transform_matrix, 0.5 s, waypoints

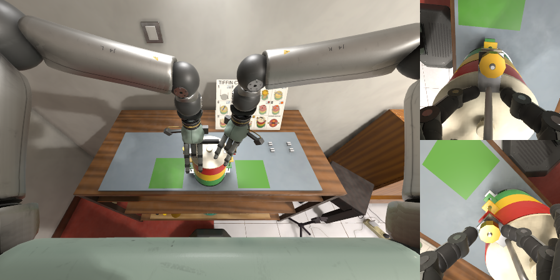R 457 -96 231, -1 1 -100, -73 68 1, 28, tips 0 -24 144, 23 79 145, 0 21 146, -23 82 144. L 456 58 220, 2 0 -100, 100 1 2, 24, tips 0 22 142, 23 -100 131, 0 -20 144, -23 -96 135. Base. Head 0 52. Camera 128 -1 699, 61 0 -79, 0 -100 0
right matrix: -0.684 -0.730 -0.006 0.457 -0.730 0.684 0.008 -0.096 -0.002 0.010 -1.000 0.231; gripper: 0.028; thumb: 0.000 -0.024 0.144; index: 0.023 0.079 0.145; middle: 0.000 0.021 0.146; ring: -0.023 0.082 0.144
left matrix: -0.011 1.000 0.016 0.456 1.000 0.011 -0.002 0.058 -0.002 0.016 -1.000 0.220; gripper: 0.024; thumb: 0.000 0.022 0.142; index: 0.023 -0.100 0.131; middle: 0.000 -0.020 0.144; ring: -0.023 -0.096 0.135
base: 0.000 0.000 0.000
head: -0.001 0.907

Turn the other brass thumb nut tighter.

right matrix: -0.562 -0.827 -0.008 0.458 -0.827 0.562 0.008 -0.096 -0.002 0.011 -1.000 0.230; gripper: 0.032; thumb: 0.000 -0.026 0.145; index: 0.023 0.100 0.131; middle: 0.000 0.024 0.146; ring: -0.023 0.101 0.131
left matrix: -0.010 1.000 0.001 0.455 1.000 0.010 0.003 0.059 0.003 0.001 -1.000 0.209; gripper: 0.035; thumb: 0.000 0.028 0.145; index: 0.023 -0.100 0.132; middle: 0.000 -0.026 0.146; ring: -0.023 -0.101 0.131
head: 0.001 0.907
